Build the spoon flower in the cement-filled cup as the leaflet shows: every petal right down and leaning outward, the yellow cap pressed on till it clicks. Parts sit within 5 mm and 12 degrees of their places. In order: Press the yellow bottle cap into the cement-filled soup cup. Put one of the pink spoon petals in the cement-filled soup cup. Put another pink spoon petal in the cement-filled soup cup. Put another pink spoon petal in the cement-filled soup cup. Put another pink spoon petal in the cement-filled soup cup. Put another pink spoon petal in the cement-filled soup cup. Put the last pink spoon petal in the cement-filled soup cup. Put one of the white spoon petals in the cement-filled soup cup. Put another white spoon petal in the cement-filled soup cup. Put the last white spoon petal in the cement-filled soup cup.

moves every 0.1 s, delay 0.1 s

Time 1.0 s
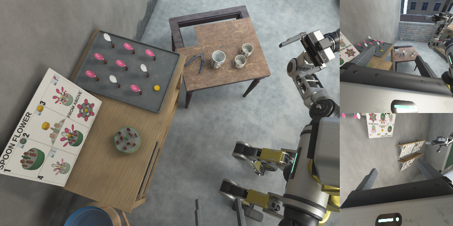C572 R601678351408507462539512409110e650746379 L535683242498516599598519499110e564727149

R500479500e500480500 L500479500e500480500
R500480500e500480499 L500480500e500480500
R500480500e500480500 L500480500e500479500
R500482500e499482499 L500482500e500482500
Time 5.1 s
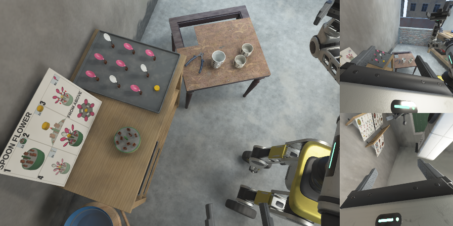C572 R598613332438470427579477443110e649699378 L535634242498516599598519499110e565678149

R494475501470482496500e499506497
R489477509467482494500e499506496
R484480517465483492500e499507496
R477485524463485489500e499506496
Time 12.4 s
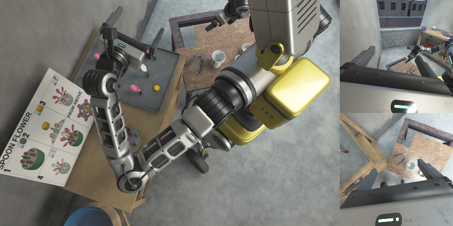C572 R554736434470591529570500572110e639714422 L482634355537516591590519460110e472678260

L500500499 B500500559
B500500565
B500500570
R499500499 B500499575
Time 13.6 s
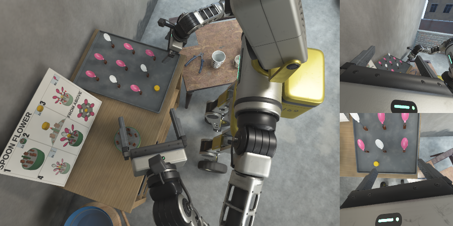C572 R495736395458591504510500600110e570715438 L488634289473516595595519524110e538679208

B500500562
B500500555
B500500548
R500500501 B500500540
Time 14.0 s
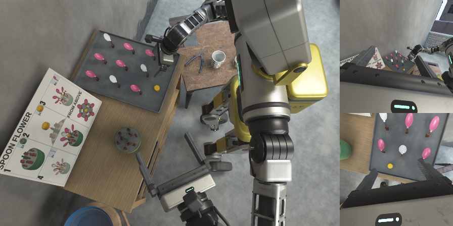C572 R485736378458591496491500600110e550714434 L497634272456516588589519541110e562679202

B500500531
L499500501 B500500522
R500500500500501500500 B500500513
R501500501 L499500501
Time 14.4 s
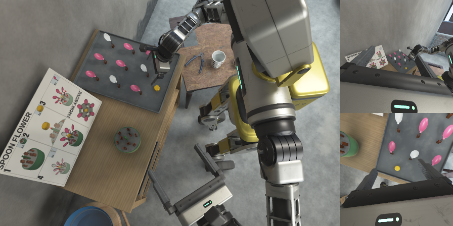C572 R481736370458591493483500599110e539714431 L503634266448516584585519549110e575679201

hold
hold
hold
hold
R503512499500500500469
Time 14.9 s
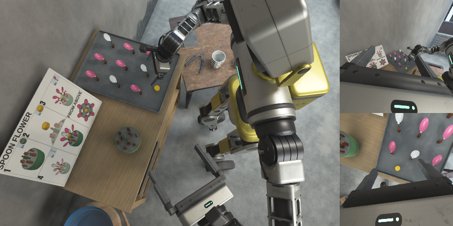C572 R481736370458591493483500599110e539714430 L503634266448516584585519549110e576678201

R506527497500499499460
R507540497500498498460
R507547497500498498480
R507547497501498499500
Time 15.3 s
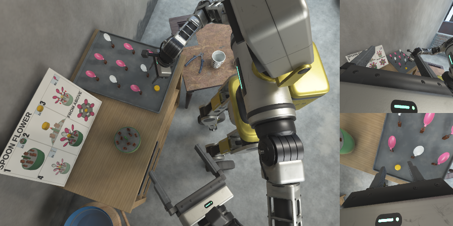C572 R483747369460591492482500598058e544716431 L503634266448516584585519549110e576678201

R506543497501498499500
R503534499
R501525500
R501517500
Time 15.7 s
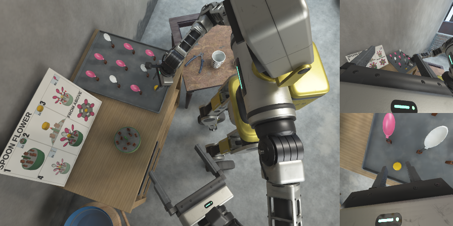C572 R485766368462592493479499598050e550719430 L503634266448516584585519549110e576678201

R500511500
R500505500
R500502500
hold
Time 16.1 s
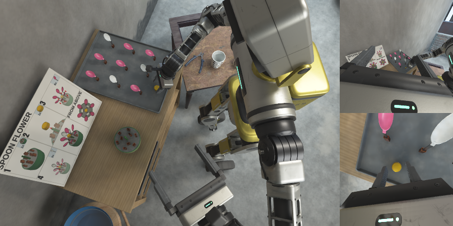C572 R485771368462592492479499598050e551720429 L503634266448516584585519549110e576678201

hold
R500505500
R500510500
R500509500
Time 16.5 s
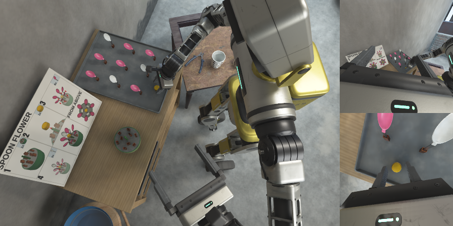C572 R485773368462592492479500598050e551720429 L503634266448516584585519549110e576678201

R500506500
hold
hold
R500501500500500500460
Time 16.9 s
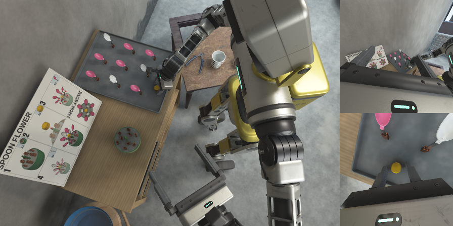C572 R485775368462592492479500598050e552720428 L503634266448516584585519549110e576678201

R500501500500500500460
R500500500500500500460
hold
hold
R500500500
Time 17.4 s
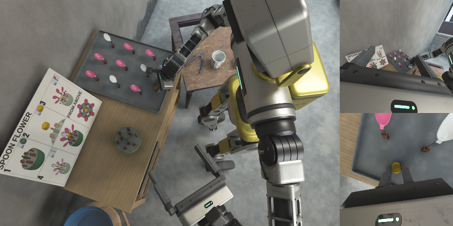C572 R485775368462592492479500598027e552720428 L503634266448516584585519549110e576678201

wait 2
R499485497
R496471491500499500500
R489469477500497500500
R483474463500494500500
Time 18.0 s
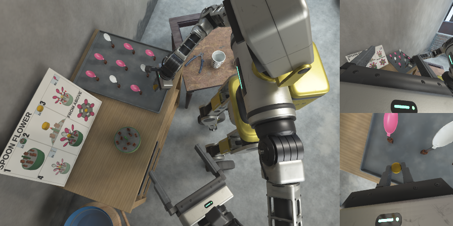C572 R484767365462592492478500598028e550720428 L503634266448516584585519549110e576678201

R480478457500492500500
R479480455499491500500
R479481454499490500500
R479482454500490500500e465497464
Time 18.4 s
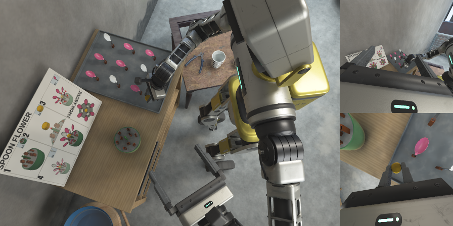C572 R475758346463592487466500594027e536724413 L503634266448516584585519549110e576678201

R479482454500490500500
R479482454500489500500
R480482454499489500500
R479481455499490500500
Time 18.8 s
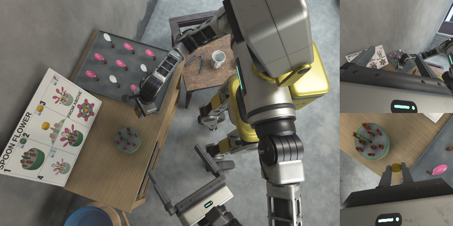C572 R465750326466592481452500588027e521722397 L503634266448516584585519549110e576678201

R479482455499491500500
R480484457500493501500
R484491464500495501500
R488496474499497500500
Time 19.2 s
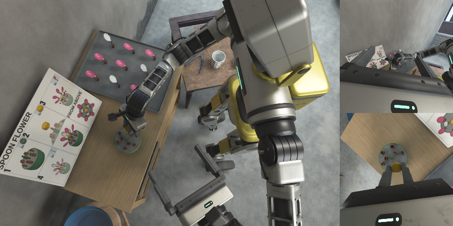C572 R456743307469592477441500581027e510715380 L503634266448516584585519549110e576678201

R494499487
R498500496
R500501500500500501500
hold
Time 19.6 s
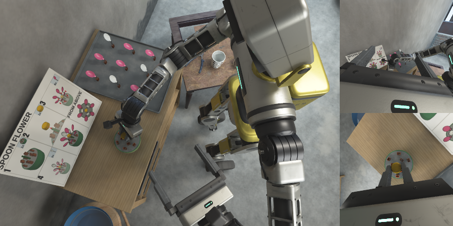C572 R454742301469592476440501580027e508711373 L503634266448516584585519549110e576678201

hold
R499504500
R499507500
R500509500
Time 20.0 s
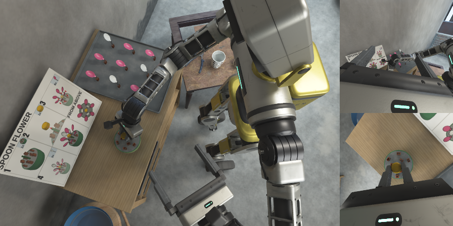C572 R454744301469592476440500580027e508712373 L503634266448516584585519549110e576678201

R500509500
R500508500
R500507500
R500508500
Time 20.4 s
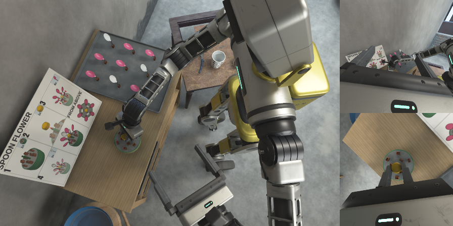C572 R454747301469592476440500580027e509713373 L503634266448516584585519549110e576678201

R499509499
hold
hold
hold
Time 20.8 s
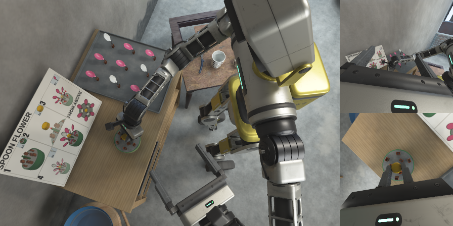C572 R454748301468592476440500580027e510713373 L503634266448516584585519549110e576678201

R500503500
R501499500
hold
R501499500500500500500
hold
